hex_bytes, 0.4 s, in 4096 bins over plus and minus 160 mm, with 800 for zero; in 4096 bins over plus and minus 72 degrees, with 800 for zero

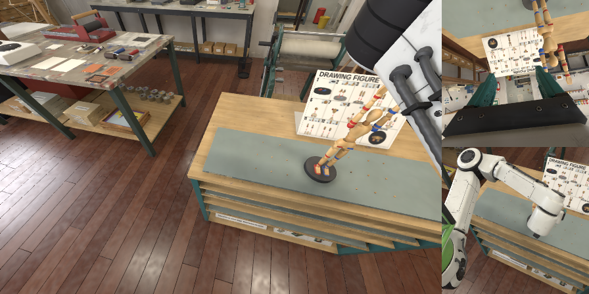R 503 213 172, 18 64 75, -97 0 23, 76. Base. Camera 1421, 0 79 62, 100 0 0

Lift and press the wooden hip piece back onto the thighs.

done
